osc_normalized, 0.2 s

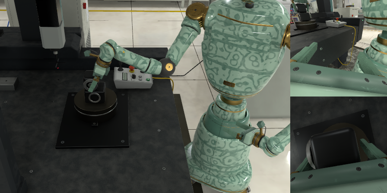R 514 -585 191, 23 -38 -90, -85 -52 0, 110. L 316 92 61, -27 -96 -7, -92 28 -27, 110. Camera 1576 293 1093, -71 -39 -58, -49 87 3

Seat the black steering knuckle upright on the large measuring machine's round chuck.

[-0.005, 0.025, 0.065, 0.000, 0.000, 0.000, -1.00, 0.000, 0.000, 0.000, 0.000, 0.000, 0.000, -1.00]
